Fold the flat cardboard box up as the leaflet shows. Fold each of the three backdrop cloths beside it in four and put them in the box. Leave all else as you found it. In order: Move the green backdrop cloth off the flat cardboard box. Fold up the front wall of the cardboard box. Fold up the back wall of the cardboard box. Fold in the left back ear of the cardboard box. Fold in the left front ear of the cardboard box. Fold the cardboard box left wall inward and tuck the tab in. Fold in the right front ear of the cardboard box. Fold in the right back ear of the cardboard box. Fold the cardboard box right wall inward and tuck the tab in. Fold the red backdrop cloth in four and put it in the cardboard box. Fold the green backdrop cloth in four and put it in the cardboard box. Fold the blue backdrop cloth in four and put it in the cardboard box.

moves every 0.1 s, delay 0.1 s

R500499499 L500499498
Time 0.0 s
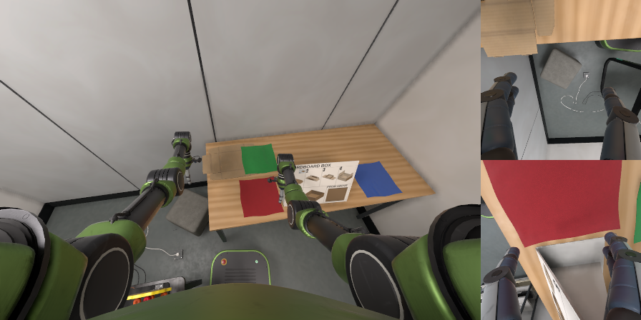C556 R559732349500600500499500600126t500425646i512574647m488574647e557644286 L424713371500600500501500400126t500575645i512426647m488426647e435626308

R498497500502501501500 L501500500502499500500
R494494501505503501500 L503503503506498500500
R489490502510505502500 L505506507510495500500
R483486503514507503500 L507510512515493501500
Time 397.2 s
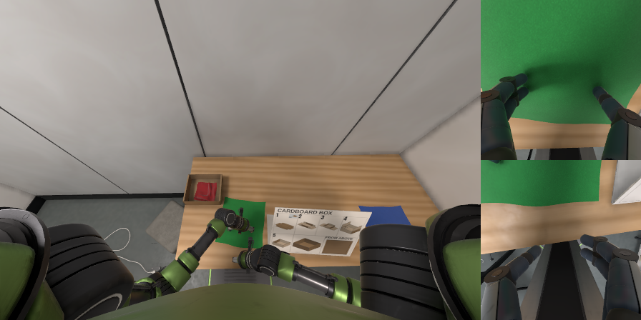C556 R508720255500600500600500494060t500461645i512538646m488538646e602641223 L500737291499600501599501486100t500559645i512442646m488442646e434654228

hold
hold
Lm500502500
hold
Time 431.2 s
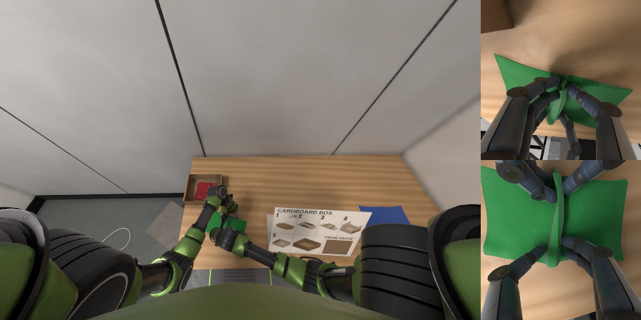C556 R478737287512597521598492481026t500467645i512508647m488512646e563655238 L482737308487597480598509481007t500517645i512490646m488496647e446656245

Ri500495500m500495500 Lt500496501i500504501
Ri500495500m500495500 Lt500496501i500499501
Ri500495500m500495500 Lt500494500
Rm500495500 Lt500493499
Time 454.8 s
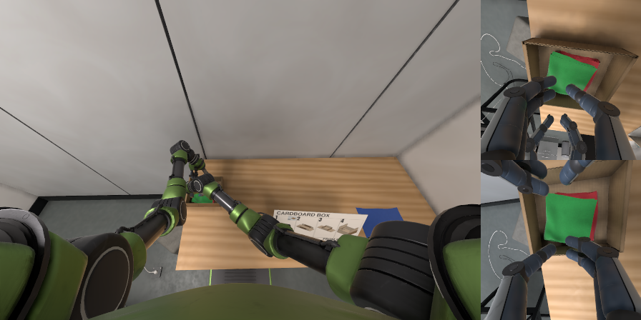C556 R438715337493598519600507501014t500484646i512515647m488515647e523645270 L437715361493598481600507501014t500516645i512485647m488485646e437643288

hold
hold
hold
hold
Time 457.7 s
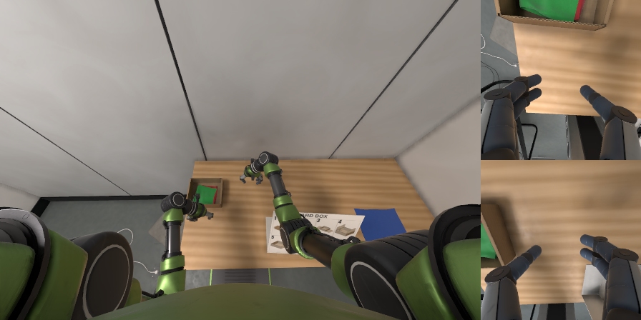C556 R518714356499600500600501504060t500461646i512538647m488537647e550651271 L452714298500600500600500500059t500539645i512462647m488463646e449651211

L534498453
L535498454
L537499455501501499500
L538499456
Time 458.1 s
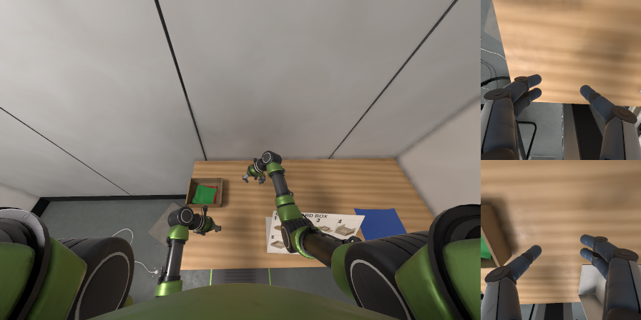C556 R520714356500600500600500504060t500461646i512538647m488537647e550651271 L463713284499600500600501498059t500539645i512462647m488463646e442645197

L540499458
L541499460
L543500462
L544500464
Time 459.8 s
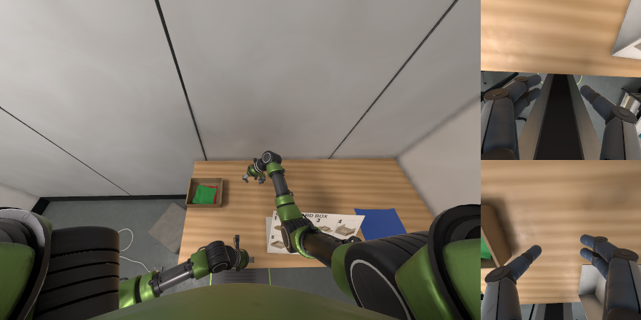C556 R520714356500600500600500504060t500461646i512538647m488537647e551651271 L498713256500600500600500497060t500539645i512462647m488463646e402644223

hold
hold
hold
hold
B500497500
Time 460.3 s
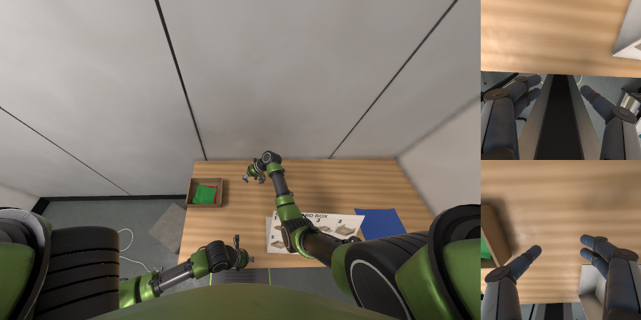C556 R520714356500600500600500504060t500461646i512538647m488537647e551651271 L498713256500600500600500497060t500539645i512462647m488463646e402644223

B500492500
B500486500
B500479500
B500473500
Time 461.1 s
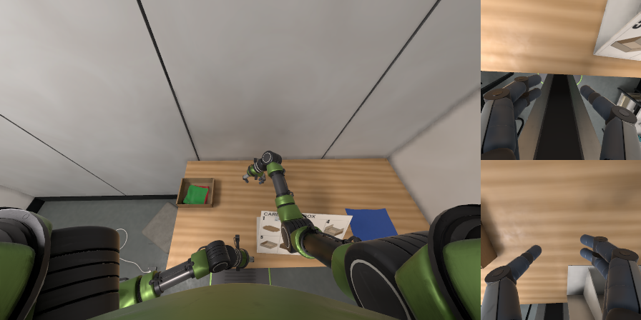C556 R520714356500600500600500504060t500461646i512538647m488537647e553651271 L498713256500600500600500497060t500539645i512462647m488463646e405644223

B500449500
B500445500
B500441501
B500438501
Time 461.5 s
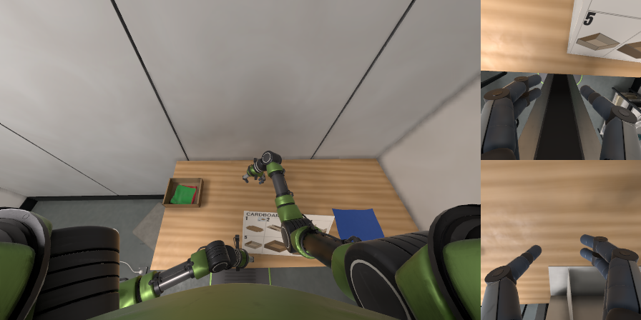C556 R520714356500600500600500504060t500461646i512538647m488537647e555651271 L498713256500600500600500497060t500539645i512462647m488463646e406644223

B500435500
B501432500
B501430501
B500429501
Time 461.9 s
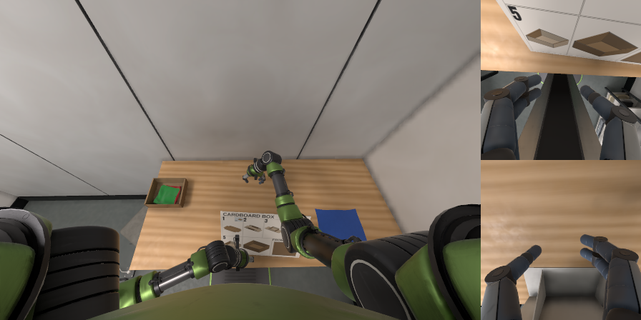C556 R520714356500600500600500504060t500461646i512538647m488537647e555651272 L498713256500600500600500497060t500539645i512462647m488463646e406644223

B500428500
B500428500
B500428501
B500429501
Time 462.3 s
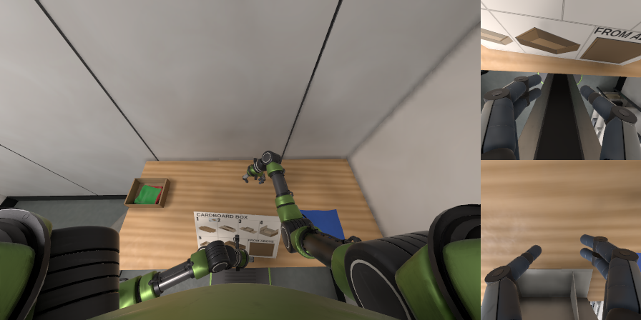C556 R519714356500600500600500504060t500461646i512538647m488537647e554651271 L498713256500600500600500497060t500539645i512462647m488463646e406644223

B500430501
B500431500
B500433500
B500436501
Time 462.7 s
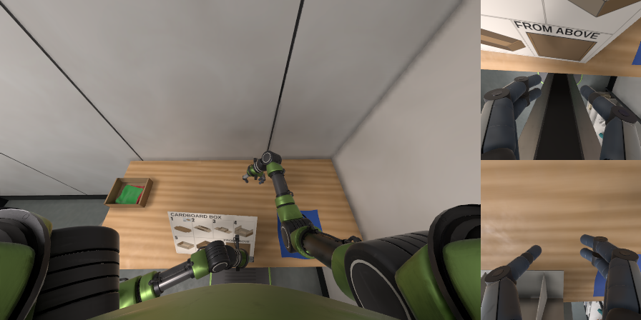C556 R520714356500600500600500504060t500461646i512538647m488537647e554651271 L498713256500600500600500497060t500539645i512462647m488463646e405644223

B500439501
B500442500
B500446500
B500451501
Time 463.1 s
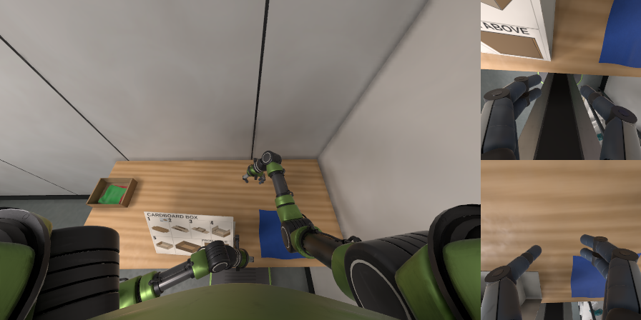C556 R519714356500600500600500504060t500461646i512538647m488537647e553651271 L497713256500600500600500497060t500539645i512462647m488463646e404644223

B500455501
B500460500
B500465500
B500471500
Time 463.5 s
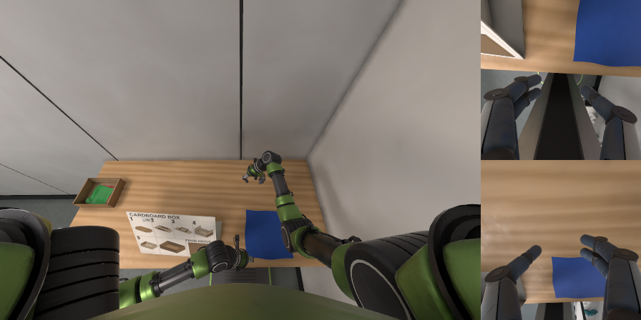C556 R519714356499600500600501504060t500461646i512538647m488537647e551651271 L497713256500600500600500497060t500539645i512462647m488463646e403644223

B500476500
B500482500
B501488500
B501494500
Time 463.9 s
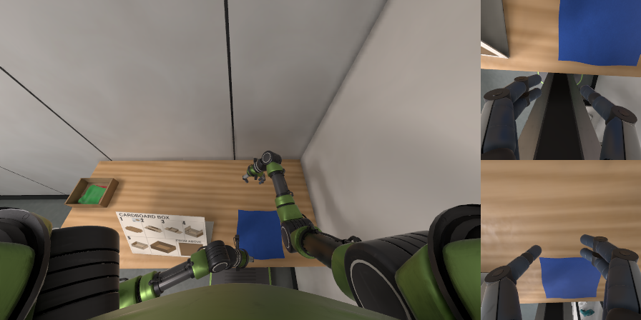C556 R519714356499600500600501504060t500461646i512538647m488537647e550651272 L497713256500600500600500497060t500539645i512462647m488463646e401644223

hold
hold
hold
hold
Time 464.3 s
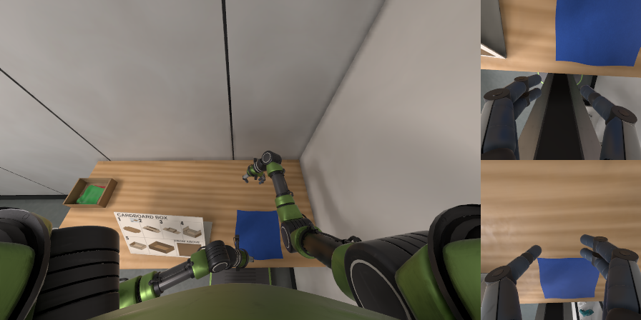C556 R520714356500600500600500504060t500461646i512538647m488537647e551651271 L498713256500600500600500497060t500539645i512462647m488463646e402644223

hold
hold
hold
hold
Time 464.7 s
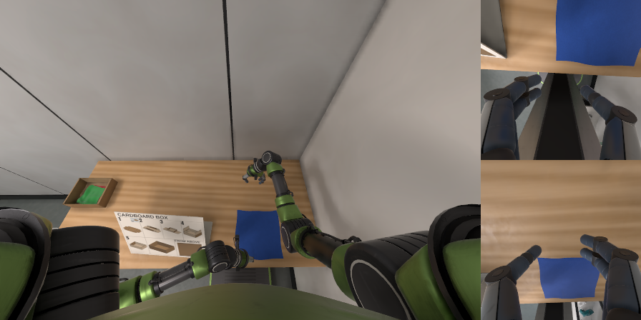C556 R519714356500600500600500504060t500461646i512538647m488537647e550651271 L498713256500600500600500497060t500539645i512462647m488463646e402644223

R500500498 L501500499
R501503493 L504503500
R502507487 L509507502
R504513478500501500500 L516513505
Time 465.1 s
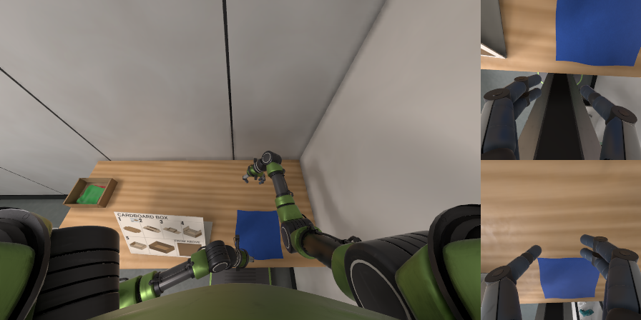C556 R520714355500600500600500504060t500461646i512538647m488537647e551651271 L498713256500600500600500497060t500539645i512462647m488463646e402644223

R505517471 L521518507
R506521467500501500500 L524522508
R506523465500501500500 L525524509
R506524465 L525525508
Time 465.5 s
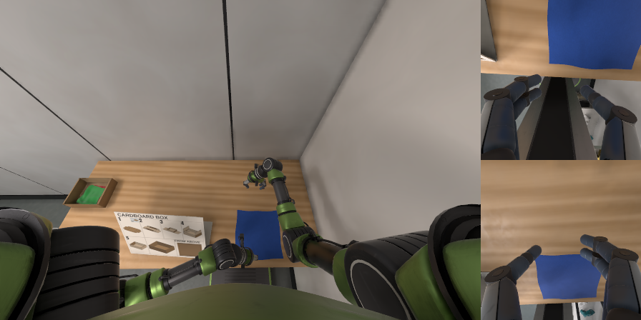C556 R521720346500600500600500503060t500461646i512538647m488537647e552654261 L505720259500600500600500497060t500539645i512462647m488463646e410648227

R506525465500502500500 L524525508
R506525465 L524526508500499500500
R506525465500502499500 L523526507
R506526466 L523527507
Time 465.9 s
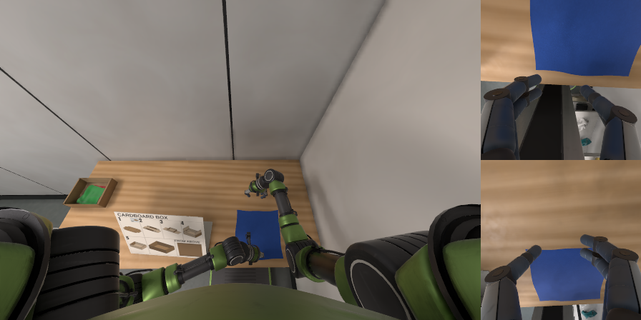C556 R523729335500600500600500501060t500461646i512538647m488537647e554655251 L512728262500600500600500498060t500539645i512462647m488463646e419652230

R506526466 L522527506500500500500
R506526466500501500500 L522527507
R506526466500502500500 L521528506
R506527467 L520529506
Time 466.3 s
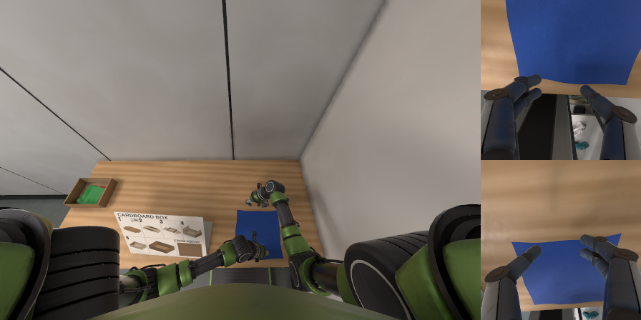C556 R525737325501600500600499500060t500461646i512538647m488537647e555656242 L519737264499600500600501498060t500539645i512462647m488463646e428654234

R505528470500502499500 L517529505500500501500
R504526476 L513526504
R502522483 L509521502
R500514491 L505514500
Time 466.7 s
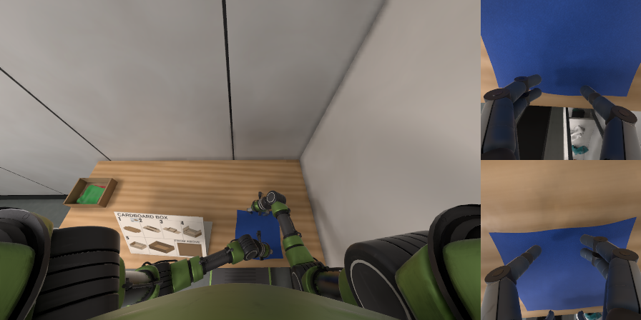C556 R526746316501600500600499498060t500461646i512538647m488537647e555656237 L525746266498600500600502498060t500539645i512462647m488463646e435655238

R500507496 L502507500
hold
hold
hold
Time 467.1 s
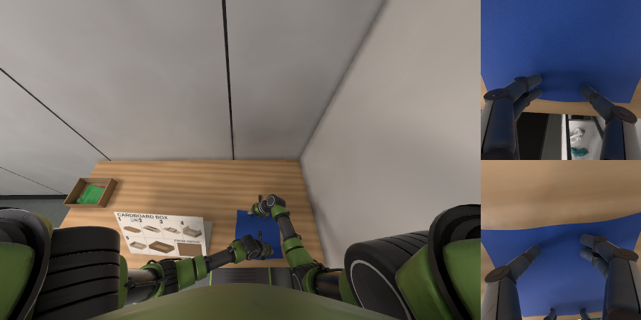C556 R527749315501600500600499498060t500461646i512538647m488537647e556656237 L526749266499600500600501498060t500539645i512462647m488463646e437655238

hold
hold
R499500500
R498500500
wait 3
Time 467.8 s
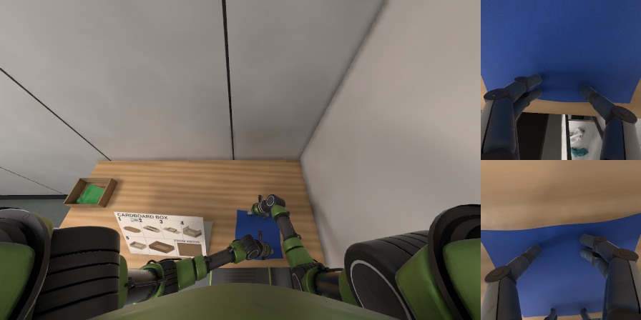C556 R526749315501600500600499498060t500461646i512538647m488537647e556656238 L526749266499600500600501498060t500539645i512462647m488463646e437655238

hold
R500500499
R500501499 L499501499
R500502499 L499503499
R500503500 L500504499
R500503500 L500504499
R500504499 L500504499
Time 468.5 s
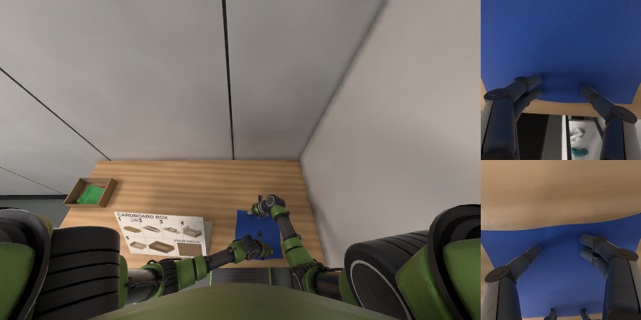C556 R526749315501600500600499498059t500461645i512538647m488537647e555656238 L526750266499600500600501498059t500539645i512462647m488463646e437655238

hold
R500503499 L499503499500500500500
R501502499 Lt500502500
hold
hold
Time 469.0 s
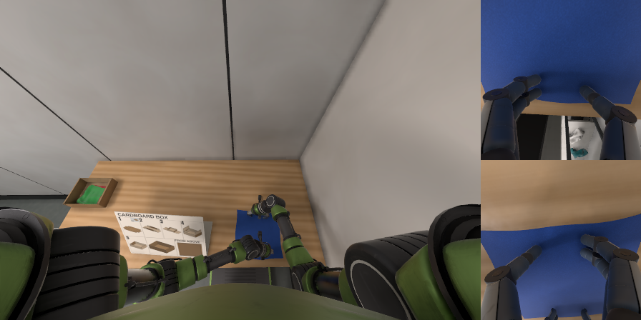C556 R526750315501600500600499498060t500461645i512538647m488538647e556656238 L526750266499600500600501498060t500538645i512462647m488462646e437656238

Rt500499500 Lt500502501i500501500
hold
Rm500501500
Rt500504500i500496500m500496500 Lt500497501i500505500m500504501
R500502499i500495500m500495500 Lt500495500m500505500
Rt500505500 L499502499i500505500
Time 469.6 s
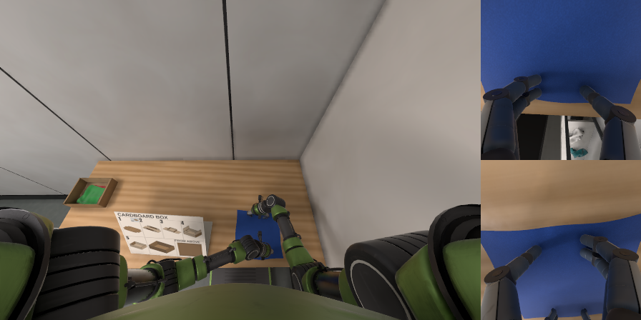C556 R526750315501600500600499498056t500463645i512536647m488536647e556656238 L526749266500600500600500498056t500537646i512464647m488464647e437655238

Rt500505500i500495500m500495500 Lt500495500i500505500m500505500
Ri500495500m500495500 L498503499t500495500i500505500m500505500
Rt500505500i500495500m500495500 Lt500495500i500505500m500505500
R500503499i500495500m500495500 Lt500495500i500505500m500505500
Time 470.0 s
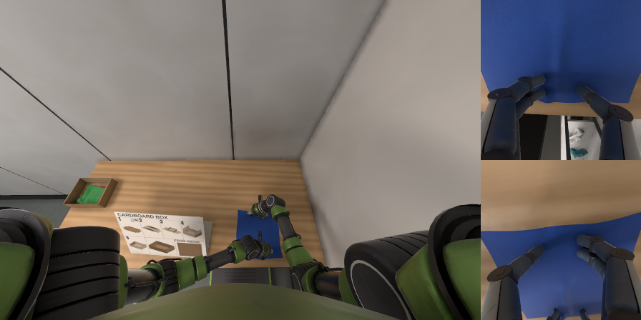C556 R526750315501600500600499498049t500466645i512532646m488532647e555656238 L526749266500600500600500498048t500533646i512468647m488469647e437656238

Rt500504500i500495500m500495500 L498503499t500495500i500505500m500505500
R501502499t500504500i500495500m500495500 Lt500495500i500505500m500505500
Ri500495500m500495500 Lt500495500i500505500m500505500
Rt500504500i500495500m500495500 Lt500495500i500505500m500505500
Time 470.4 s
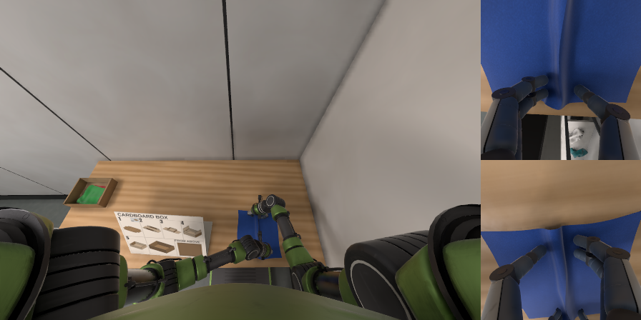C556 R526750315501600500600499498039t500470645i512526646m488526646e556656238 L526750266500600500600500498037t500528646i512474647m488475646e437655238

Rt500504500i500495500m500495500 Lt500495500i500505500m500505500
R500503499i500495500m500495500 Lt500495500i500505500m500505500
Rt500504500i500495500m500495500 Lt500495500i500505500m500505500
R500502499i500496500m500495500 Lt500495500i500505500m500505500
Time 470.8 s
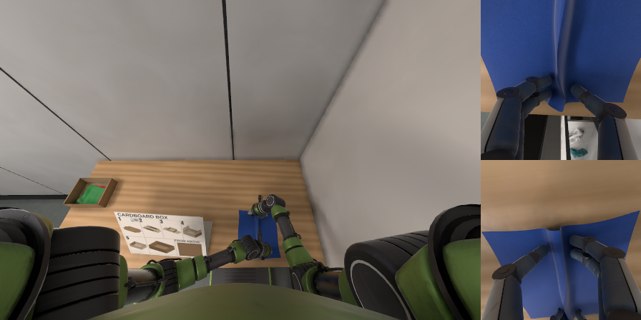C556 R526750315501600500600499498030t500474645i512521646m488520646e556656238 L526750266500600500600500498026t500523645i512479647m488480646e437656238

Rt500504500i500496500m500495500 Lt500495500i500505500m500505500
Ri500496500m500496500 L498504499t500496500i500505500m500505500
Rt500503500i500496500m500496500 Lt500496500i500505500m500504500
Rt500503501i500496500m500496500 L498503499t500496500i500505500m500504500
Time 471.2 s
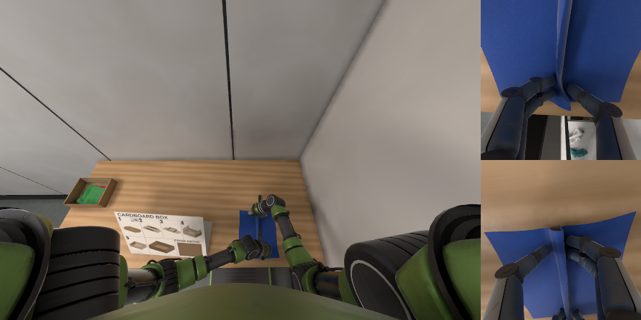C556 R526750315501600500600499498022t500477645i512516646m488516646e555656238 L526750266500600500600500498015t500518645i512485646m488486646e437656238

R500503499t500503501i500496500m500496500 Lt500496500i500505500m500504500
Rt500503500i500496500m500496500 Lt500496500i500504500m500504500
R501503499t500504500i500496500m500496500 Li500504500m500504500
Rt500504500i500496500m500496500 Lt500497500i500504500m500504500
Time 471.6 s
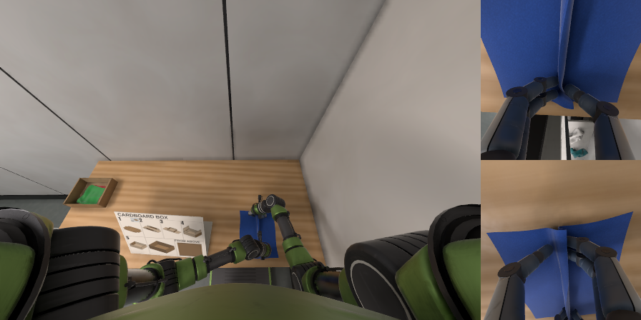C556 R526750315501600500600499498014t500481645i512512646m488511646e556656239 L526750267500600500600500498006t500513645i512490646m488490646e437656238

R501502498i500496500m500496500 Lt500497501i500504501m500504501
Rt500503501i500496501m500496501 Lt500497501i500504501m500504501
Rt500503501i500496501m500496501 Lt500496500i500505500m500504500
Rt500504500i500496500m500495500 Lt500495500i500506500m500505500
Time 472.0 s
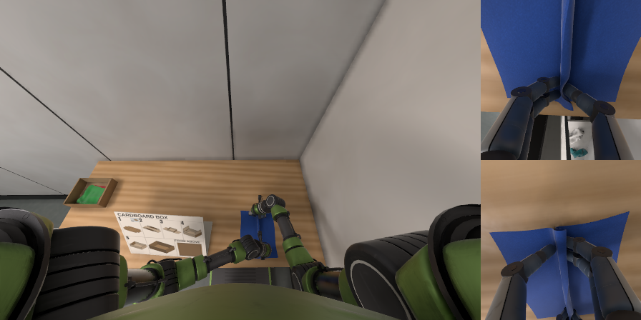C556 R526749315501600500600499498005t500485645i512507647m488507647e556656238 L526749267500600500600500498000t500511646i512494647m488494647e437656238

R501503499t500505500i500495500m500494500 Lt500499500i500506500m500506500
Rt500505500i500495500m500495500 Lt500495498i500505498m500505498
Ri500495500 L498503499t500486493i500511494m500511494
Rt500505498i500496498m500496498 Lt500477488i500517491m500517491
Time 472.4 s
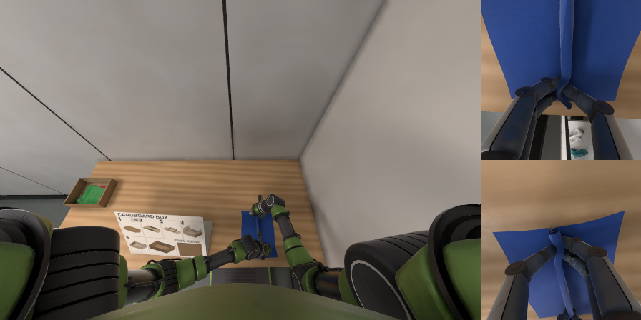C556 R526749315501600500600499498000t500487646i512504647m488503647e556656238 L526749267499600500600501498000t500509645i512496647m488497647e437656238

R500503499t500514493i500489494m500488494 L499502499t500477488i500518491m500518491
R500502499t500522489i500483491m500482491 Li500518491
Rt500523488i500482490m500481490
R500502499 L499503498
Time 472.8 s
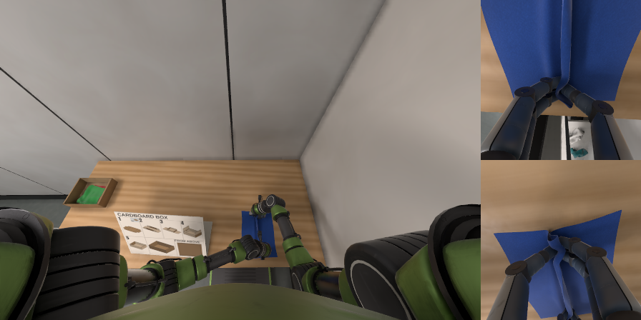C556 R526749315501600500600499498000t500489645i512502646m488502647e556656238 L526750266499600500600501498000t500508645i512496647m488497646e437656238

hold
Ri500483491
hold
L499502499
hold
L499503499
R500503500
hold
R500502499
hold
L499502498
hold
L499503498
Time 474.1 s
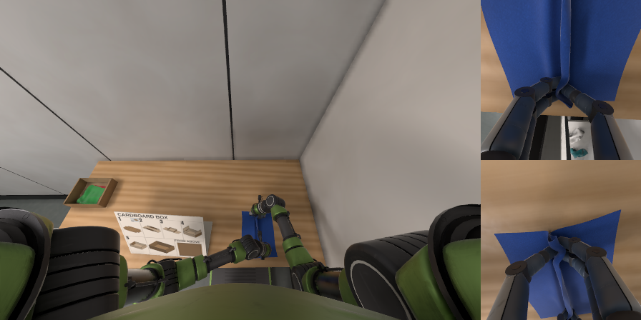C556 R526750315501600500600499498000t500489645i512502646m488502647e556656238 L526750266499600500600501498000t500508645i512496647m488497646e437656238

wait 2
R501496499 L499496499
R501489500500499501500 L499489499499499500500
R500478500 L499478499
R500469500501499501500 L499469499
R500464499 L499464499500499500500
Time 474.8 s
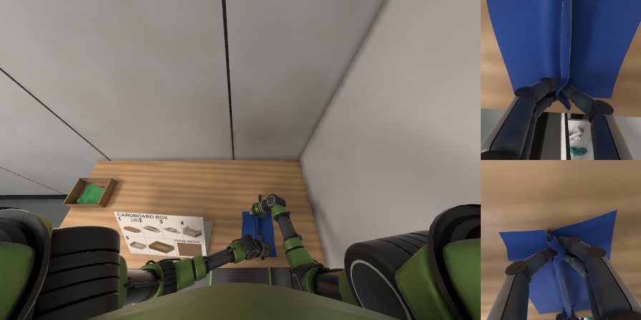C556 R526745315500600500600500499000t500489645i512502646m488502647e556656235 L526745266499600500600501499000t500508645i512496647m488497646e434655237

R500462499 L499462499
R501461500500502501500 L497462500500502500500
R504462502500504502500 L494462502500505501500
R506464505500508503500 L489464505500510503500
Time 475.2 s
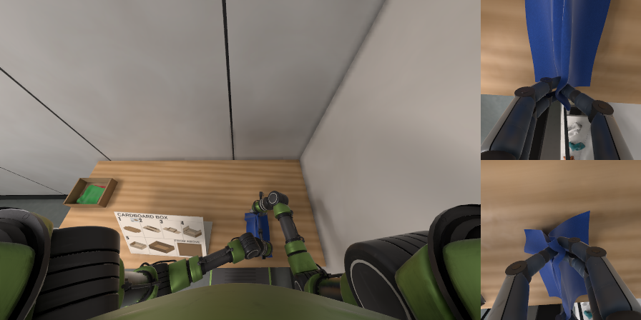C556 R526733315500600501600500498000t500489645i512502646m488502647e556655231 L525733267500600500600500498000t500508645i512496647m488497646e430655235

R509468506500512504500 L486467508500513504500
R510475507500515505500 L483475511501517505500
R512483507501517505500 L481484513501519506500
R512491507501518505500 L480491514501521507500
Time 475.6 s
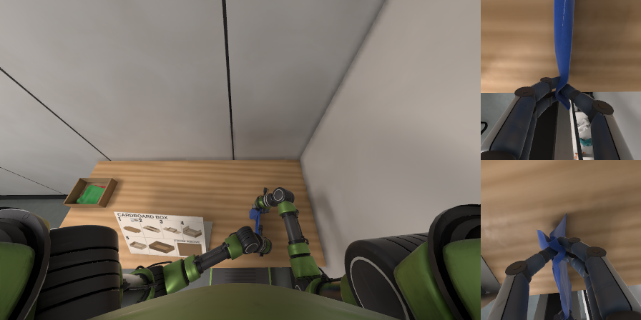C556 R529724317495600501599505485000t500489645i512502646m488502647e556655228 L521723269496600501599504484000t500508645i512497647m488497646e430654233

R512495506501518504500 L479495515502521508500
R511497506501518504500 L479497517503521508500
R511498505501518503500 L480498517503521508500
R511498504502518502500 L481498518503521508500
